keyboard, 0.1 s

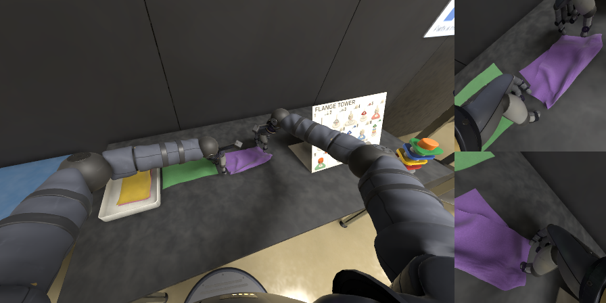R 177 552 565, 11 98 -18, -39 21 89, 27, tips 15 17 125, 15 76 125, 6 43 74, -10 40 66, -22 39 59. L -13 558 435, 21 96 -16, 3 -17 -98, 28, tips 15 -17 124, 15 -77 125, 6 -43 74, -10 -40 66, -21 -39 59. Base. Head -8 46. Camera 581, 0 72 70, 100 0 0

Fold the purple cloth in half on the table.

R> s1 L> d2 f1
